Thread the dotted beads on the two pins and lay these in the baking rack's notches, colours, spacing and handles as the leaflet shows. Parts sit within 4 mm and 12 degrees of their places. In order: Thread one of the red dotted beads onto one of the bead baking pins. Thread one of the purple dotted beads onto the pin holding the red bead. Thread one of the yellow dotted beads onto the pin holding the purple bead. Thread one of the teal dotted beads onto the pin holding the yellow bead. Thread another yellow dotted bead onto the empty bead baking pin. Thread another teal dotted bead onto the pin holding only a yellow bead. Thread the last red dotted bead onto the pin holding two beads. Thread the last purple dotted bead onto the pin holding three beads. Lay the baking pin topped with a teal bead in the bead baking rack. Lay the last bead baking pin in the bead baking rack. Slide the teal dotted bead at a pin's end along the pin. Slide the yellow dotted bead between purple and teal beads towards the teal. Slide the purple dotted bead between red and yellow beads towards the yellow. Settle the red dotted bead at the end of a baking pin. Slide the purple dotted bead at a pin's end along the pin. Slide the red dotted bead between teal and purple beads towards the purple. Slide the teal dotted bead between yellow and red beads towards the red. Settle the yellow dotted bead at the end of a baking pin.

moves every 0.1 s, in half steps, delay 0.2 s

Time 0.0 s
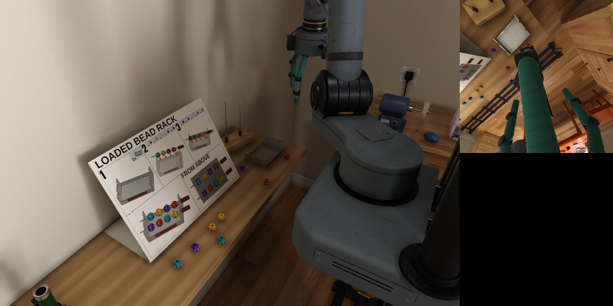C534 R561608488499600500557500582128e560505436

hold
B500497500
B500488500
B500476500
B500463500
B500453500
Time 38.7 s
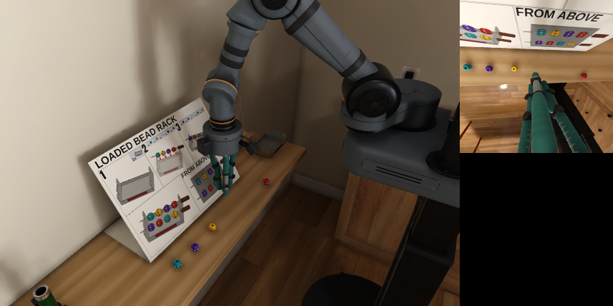C534 R496649432500600499485501599019e525524425

R509456595
R509456595
R508460593
R507462595
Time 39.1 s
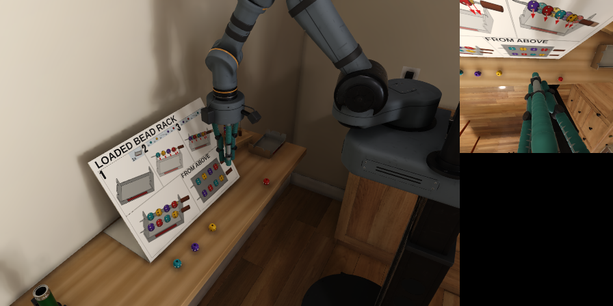C534 R498638453500600499485501599019e531517437

R504462598
R502464599
R499466599
R498466598
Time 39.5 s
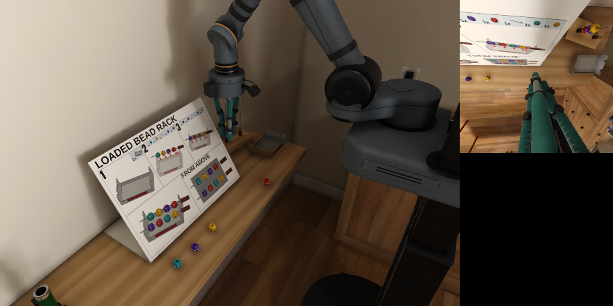C534 R500629474500600499485501599019e536514449

R497466599
R495466598
R495468600
R494470599
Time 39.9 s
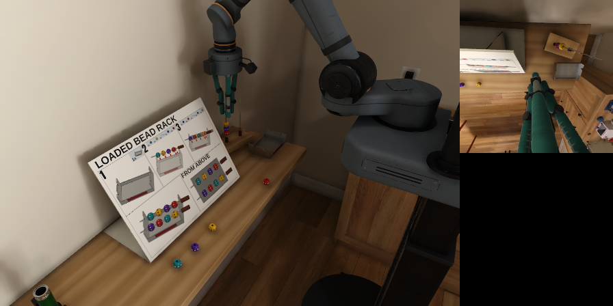C534 R499622495500600499485501599019e537515462

R494472588
R494476574
R495484552
R498492530
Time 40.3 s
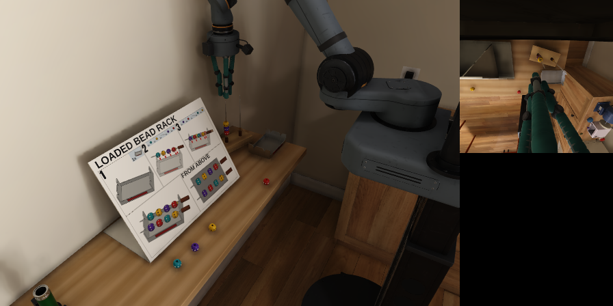C534 R498615515500600499485501599019e537519475

R499496513
hold
hold
R500500500
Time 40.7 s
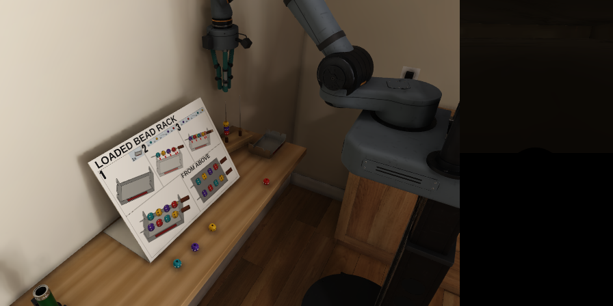C534 R497613521500600500485500599019e537521481

hold
R499508501
R499520501
R499532501
R499538501
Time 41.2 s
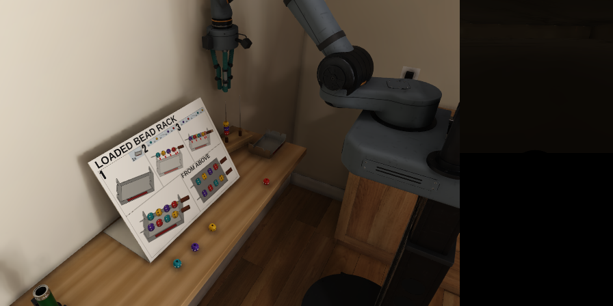C534 R497614521500600500485500599019e537521481

R500536500
R500530500
R500528500
R500532500
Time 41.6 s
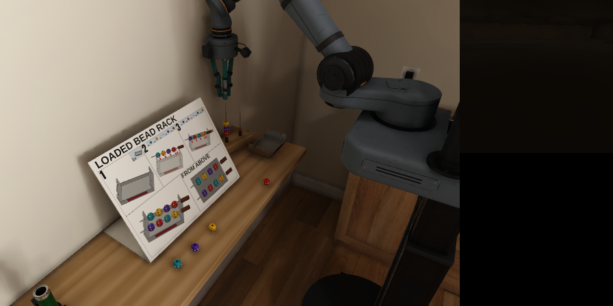C534 R497622521500600499485501599019e535524482

R500544500
R500556500e486528506
R500564500
R499562499
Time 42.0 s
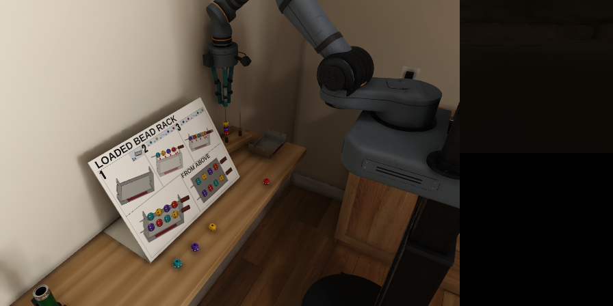C534 R497629521500600500485500599019e533527484

R499546499
R501528501501500501516
R501512501
hold
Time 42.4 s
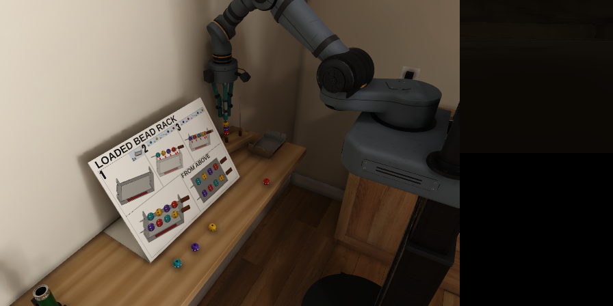C534 R497642521500600500485500599019e530533486

hold
hold
hold
hold
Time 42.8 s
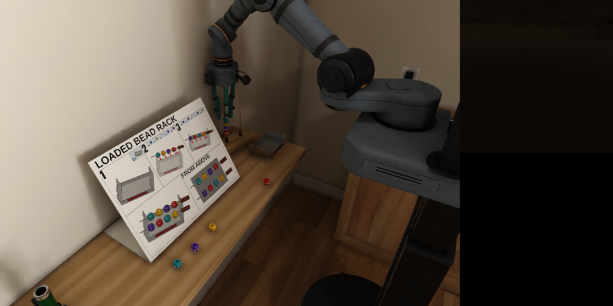C534 R497643521500600500485500599036e530534486

hold
hold
R500490500
R500476500
R500452500
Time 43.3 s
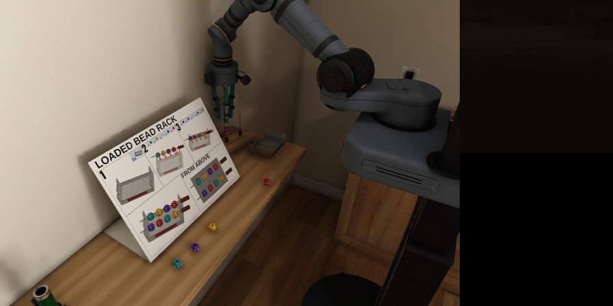C534 R497643521500600500485500599036e530534486

R500430497
R503414489
R506414475
R509442443
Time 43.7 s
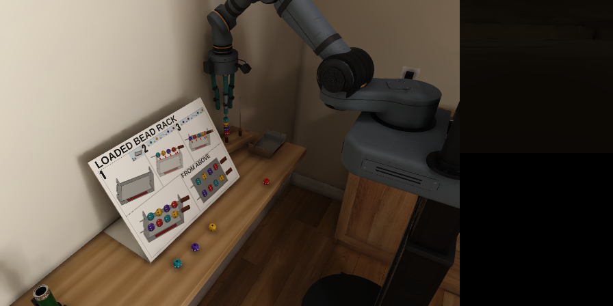C534 R497631521499600500485500599036e533528483

R512474410
R512496393
R511502391
R508512394
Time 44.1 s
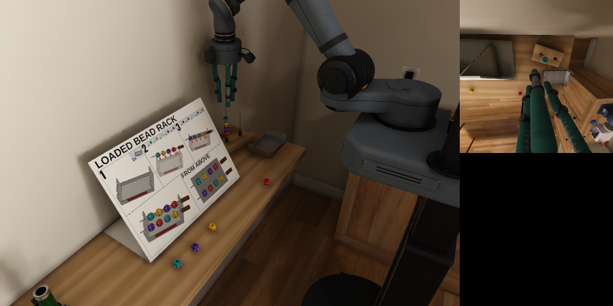C534 R499621506499600500485499599036e537518472

R502522397
R496530400
R491536400e483506441
R486542404
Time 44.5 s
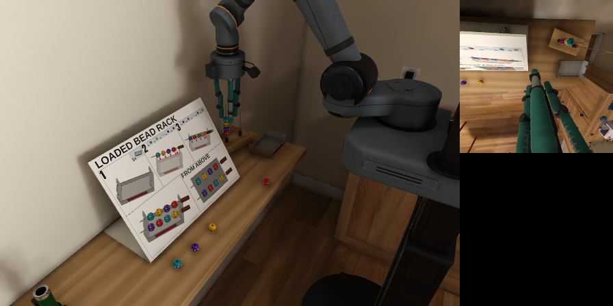C534 R500624484499600500485499599036e539513457

R484546407
R482550408
R481550412
R479552411
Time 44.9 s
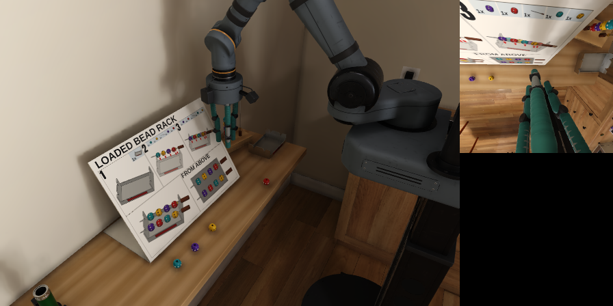C534 R497633463500600500485500599036e534515445

R478552412
R478552412
R478552412
R478554412
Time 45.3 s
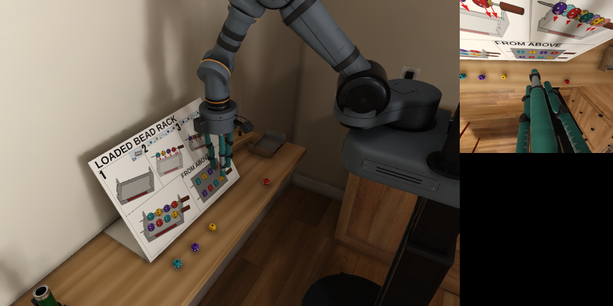C534 R493645443501600500485500599036e526521435

R476554414
R479550422
R483540435
R488528456
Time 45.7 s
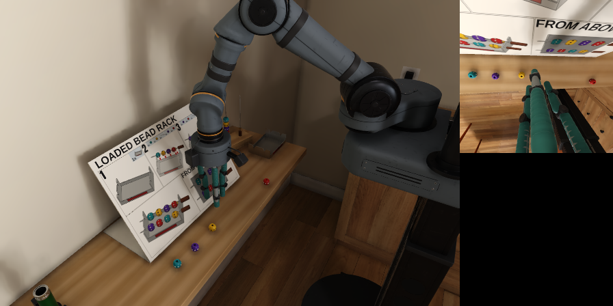C534 R488657424501600500485500599036e518530422

R492516474
R497508489
hold
hold
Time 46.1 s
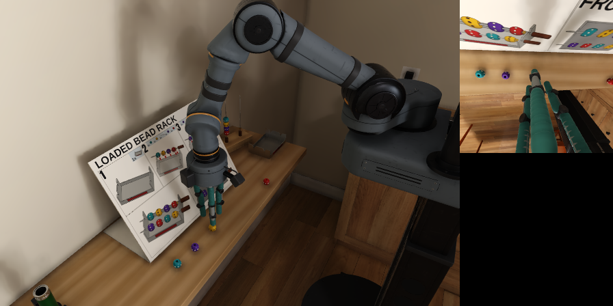C534 R486663416500600500485500599036e515536415

hold
R500510500
R500524500
R497536500
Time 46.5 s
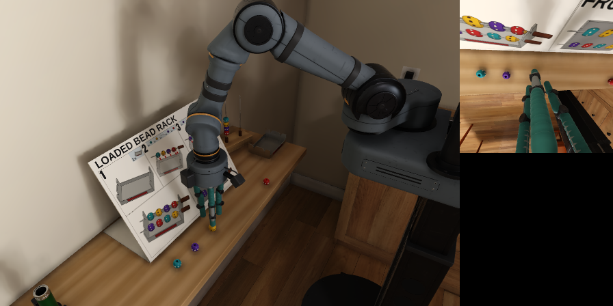C534 R486663416500600500485500599036e515536415

R497542500
R500540500
R500530500
R500514500
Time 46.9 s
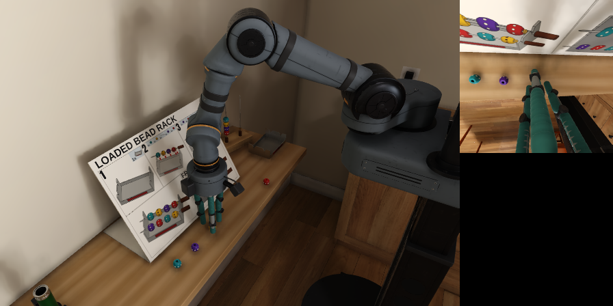C534 R486671416500600500485500599036e512542415

R500504500
hold
hold
hold
R500500500500500500479
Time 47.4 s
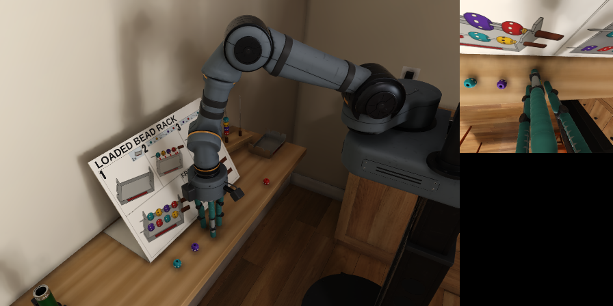C534 R486674416500600500485500599036e510545415

hold
hold
hold
hold
hold
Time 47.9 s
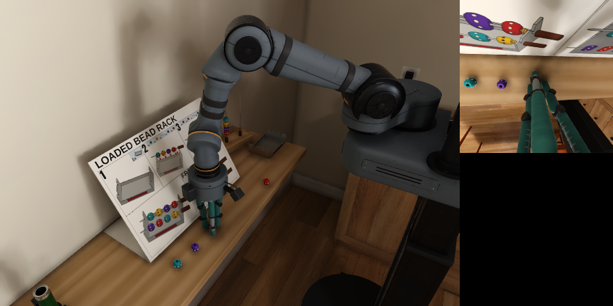C534 R486674416500600500485500599021e510545415

R500500500500500500492
hold
R500494500
R500484500500500500504
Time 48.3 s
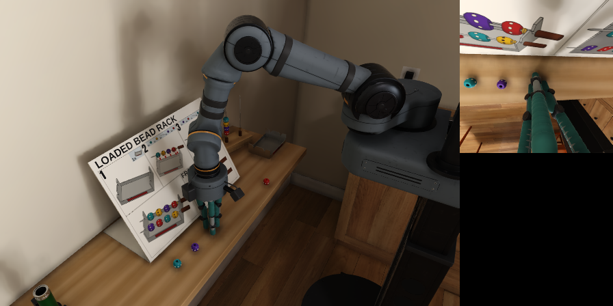C534 R486674416500600500485500599020e510545415

R503468509
R507450521e525462511
R512440544
R519440568
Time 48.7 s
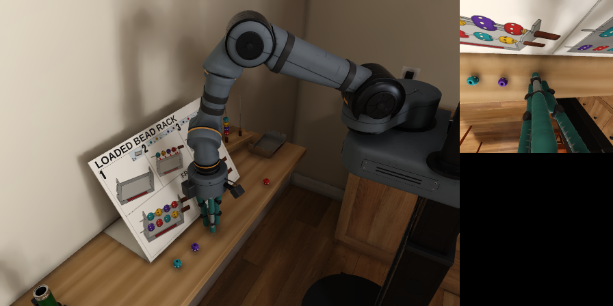C534 R486670416500600500485500599019e512542415

R522446585
R524448589
R524448589
R524448589
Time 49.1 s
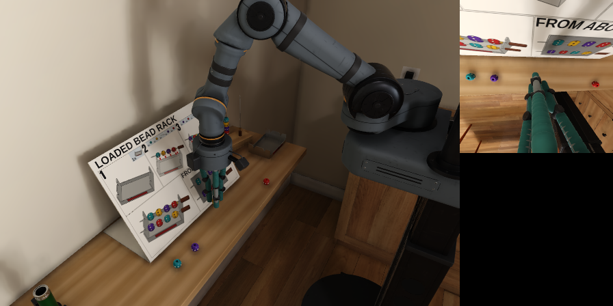C534 R489657429499600500485500599019e518531424

R524452589
R522454591
R523456592
R523458592
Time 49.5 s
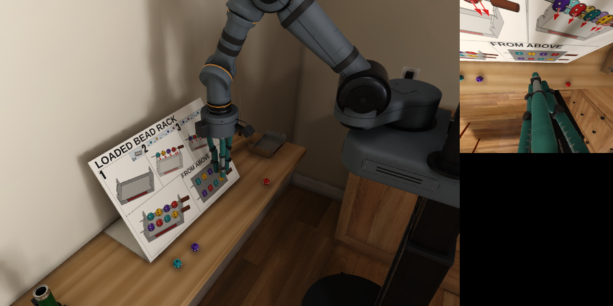C534 R494646449499600500485500599019e526522437

R522460593
R521460595
R519462596
R521464595
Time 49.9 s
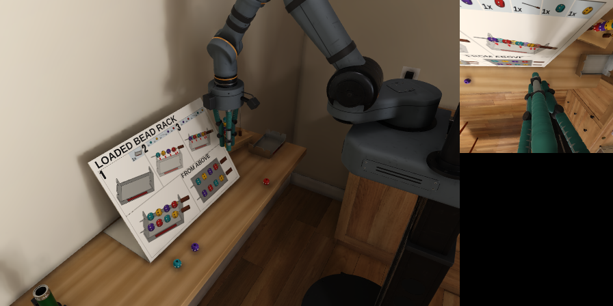C534 R499636469499600500485500599019e533517449

R521464598
R519464599
R518466598
R516466596
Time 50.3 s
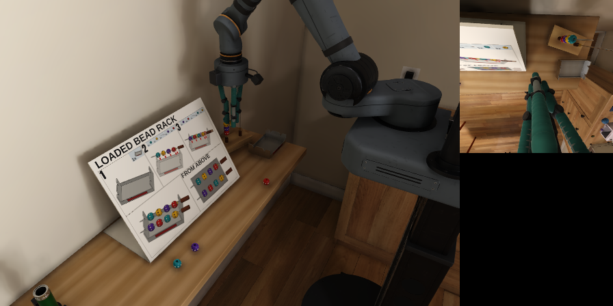C534 R504628490500600500485500599019e538515461

R516466596
R518466598
R516468593
R514474582
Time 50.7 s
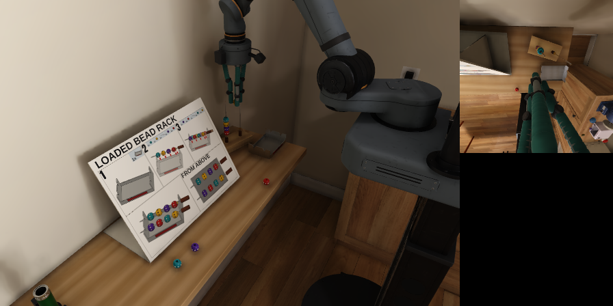C534 R507620511500600500485500599019e542516474

R508480562
R505486540
R501492521
R501498507
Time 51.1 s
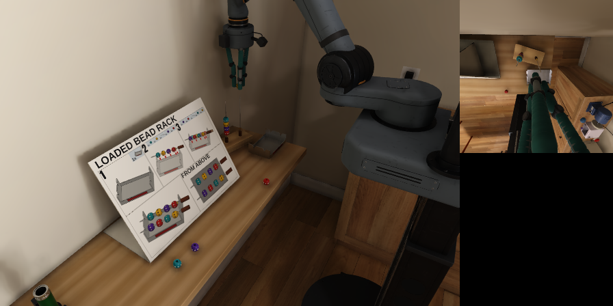C534 R510614529500600499485501599019e544518485

hold
hold
hold
R499510501
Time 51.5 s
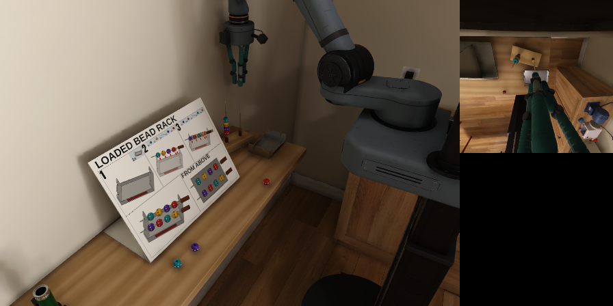C534 R511613532500600500485500599019e545519487

R499522501
R500534500e489516503
R500538500
R500536500
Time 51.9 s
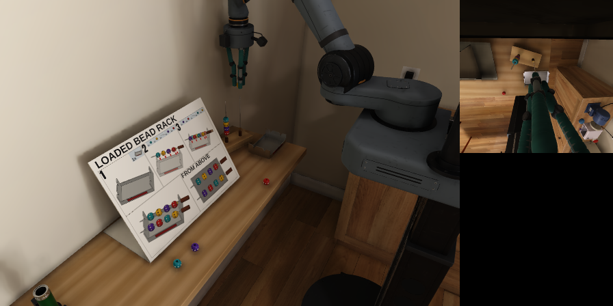C534 R511617532500600500485500599019e544520488

R500532503
R501534501
R500538500
R499554499
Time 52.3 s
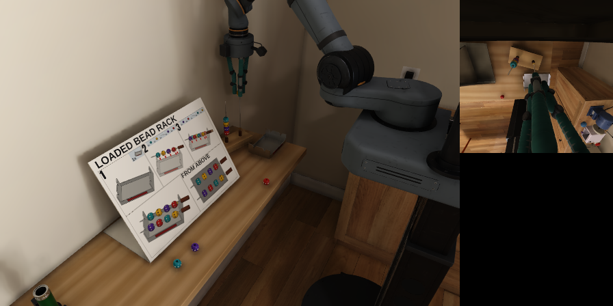C534 R511625532500600500485500599019e542523489

R499570499
R499580501
R500582503
R500580500
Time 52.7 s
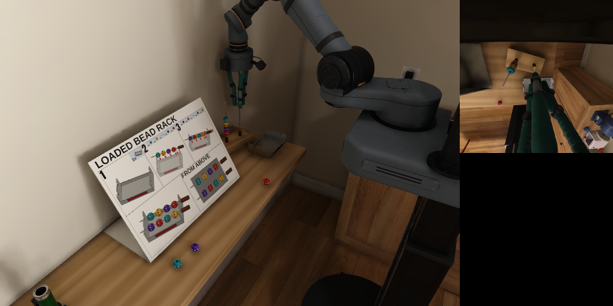C534 R511638532500600500485500599019e539528492

R499572499
R499550499
R500530500500500500516
R501514501
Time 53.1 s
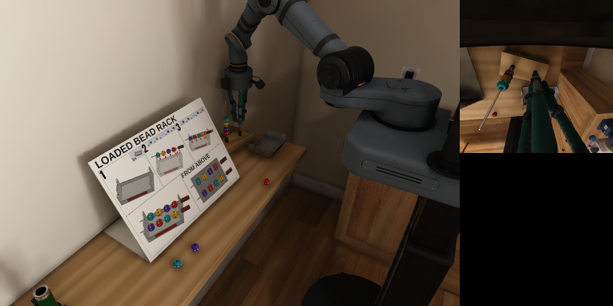C534 R511654532500600500485500599019e536538497

hold
hold
hold
hold
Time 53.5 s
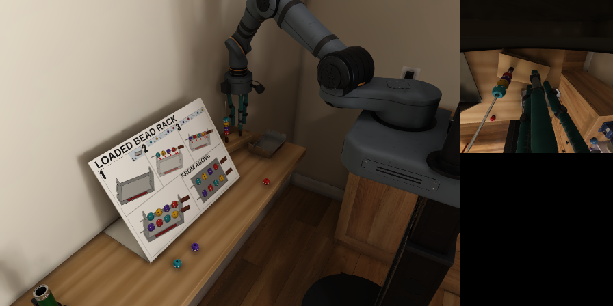C534 R511657532500600500485500599035e535541498

hold
hold
R500490500
R500474500
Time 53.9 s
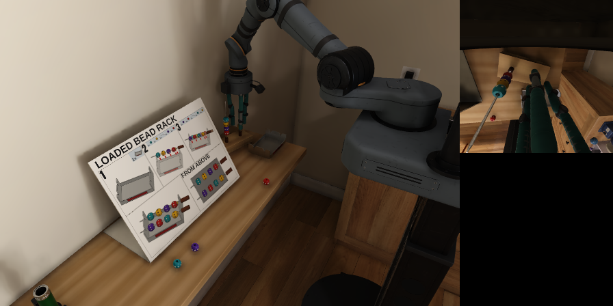C534 R511657532500600500485500599036e535541498

R500450500
R500430500
R501412499
R501400499
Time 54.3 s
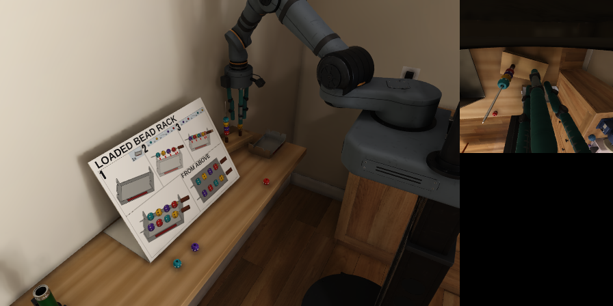C534 R511649532500600500485500599036e536537496

R500394494
R500402483
R495430449
R492460415e503464426
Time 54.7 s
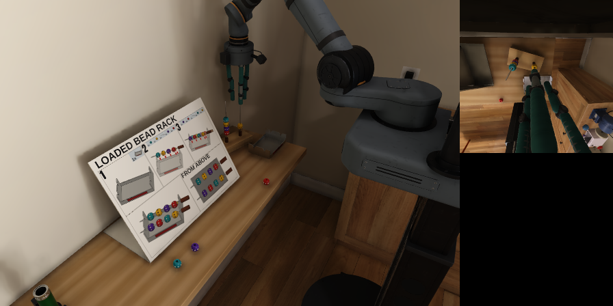C534 R511627531499600500485500599036e541525490

R488480397
R487486390
R488492394
R488494397
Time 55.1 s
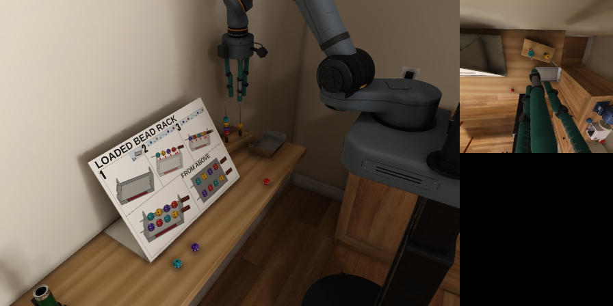C534 R509619513499600500485500599036e543516476

R484498395
R479504391
R478512395
R474516397
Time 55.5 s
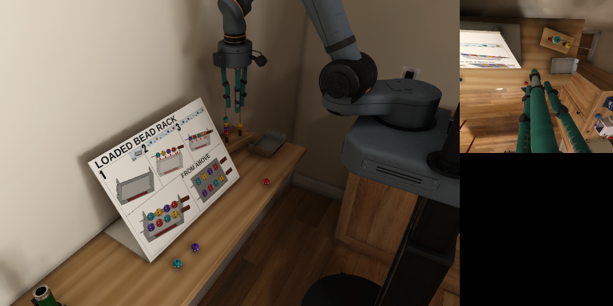C534 R505618490500600500485500599036e543511459

R471522402500500500500
R468528402
R465534405
R462536408
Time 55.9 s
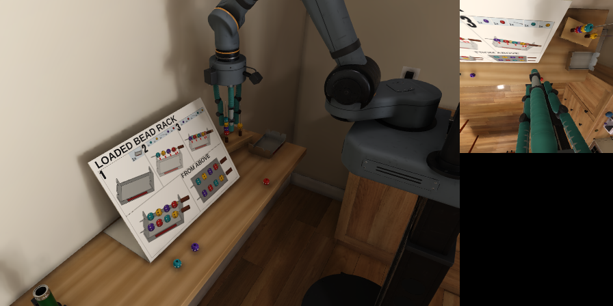C534 R500622468500600500485500599036e541510446

R462540411
R462542411
R462542411
R458544409e464536443
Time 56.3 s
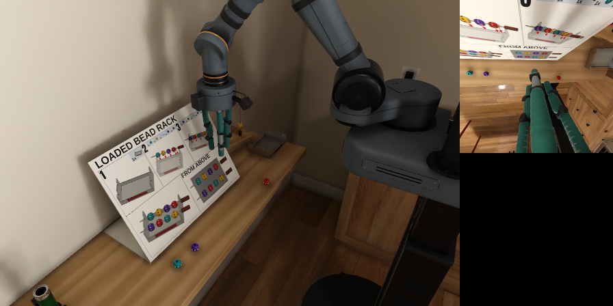C534 R492630448501600500485500599036e533514436

R458544412
R461544412
R460544413
R458546415
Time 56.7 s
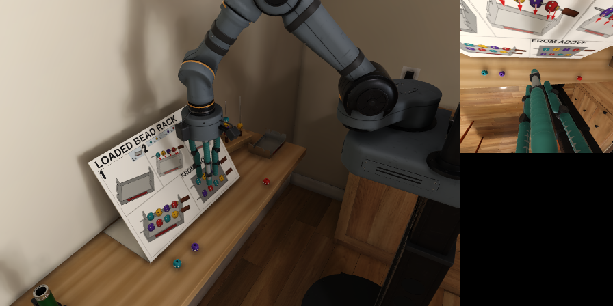C534 R483640428501600500486500599036e525522424

R458546412
R458544412
R457544413
R457546416
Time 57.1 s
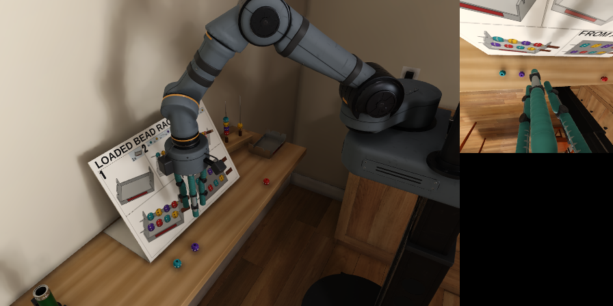C534 R475650409501600500485500599036e517532412

R462542425
R466536435
R476522456
R485512476
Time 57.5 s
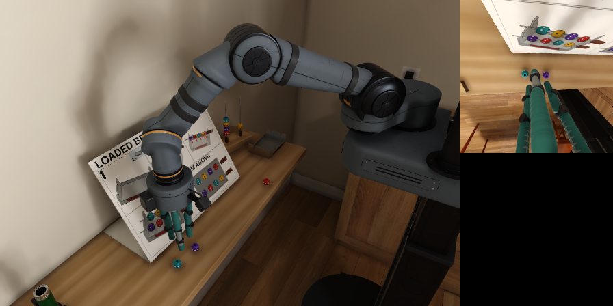C534 R467660391501600501485500599036e511546401

R492506491
hold
hold
R500498500
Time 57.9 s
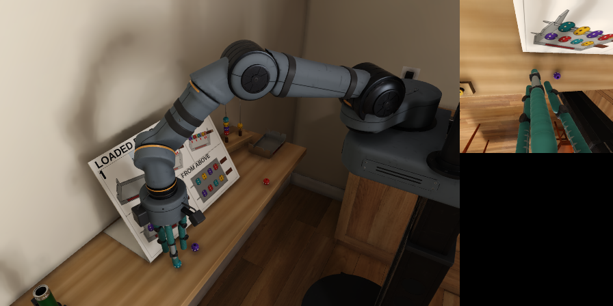C534 R464663386501600500485500599036e509552397

hold
R500500500
R500506500
R500518500
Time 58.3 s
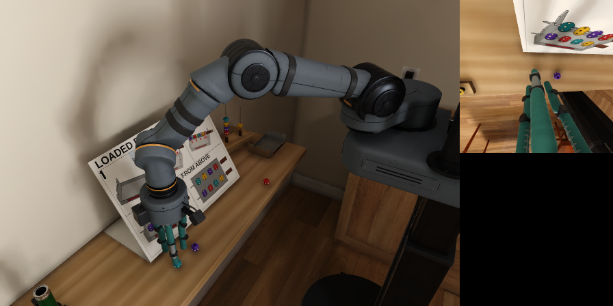C534 R464662386500600500485500599036e510552397

R499530499
R499542499
R501544499
R501536499
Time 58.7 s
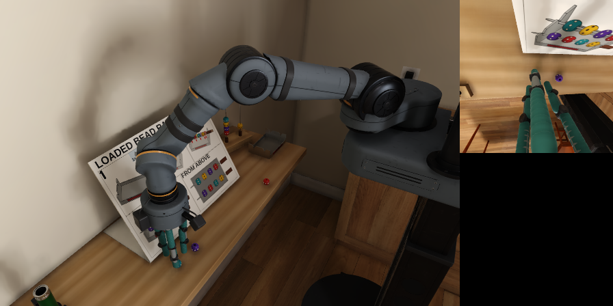C534 R464667386500600500485500599036e509554397

R499522499
hold
hold
hold
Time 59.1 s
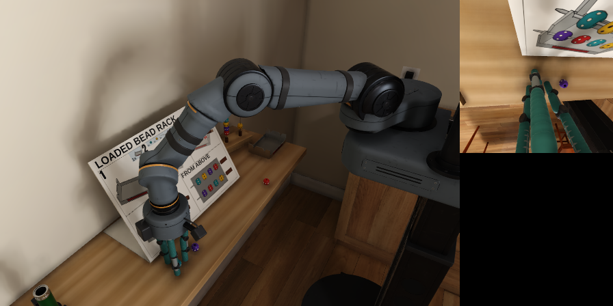C534 R464674386501600500485500599036e507560397

hold
hold
R500500500500500500479
hold
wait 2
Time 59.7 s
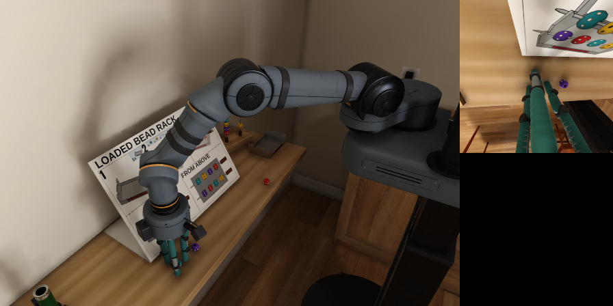C534 R464674386500600500485500599034e507560397

hold
hold
hold
R500500500500500500492
